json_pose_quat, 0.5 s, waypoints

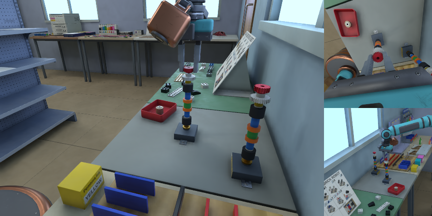R 646 407 221, 0 0 -100, 100 -4 0, 28. Camera 725 -127 351, -26 87 -43, 96 28 -2
{"arm": {"position": [0.646, 0.407, 0.221], "rotation": [0.000, 0.720, 0.694, 0.002], "gripper": 0.028}}

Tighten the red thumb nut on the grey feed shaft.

{"arm": {"position": [0.647, 0.407, 0.223], "rotation": [0.001, 0.921, 0.389, 0.001], "gripper": 0.025}}
